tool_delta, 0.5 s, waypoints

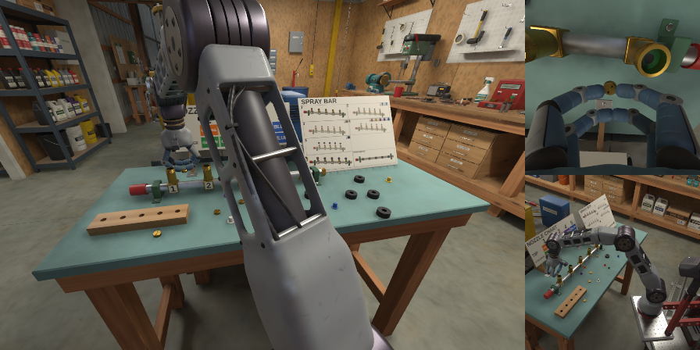R -274 304 634, -4 99 10, -95 -1 -32, 12, tips 18 -17 131, 18 12 131, -18 6 129, -18 -6 129. Base. Head -47 27. Camera 366, 0 46 89, 100 0 0

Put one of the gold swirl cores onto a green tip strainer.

R527530441500491500488t500503499i500495497m500502501r500498501 B500500500
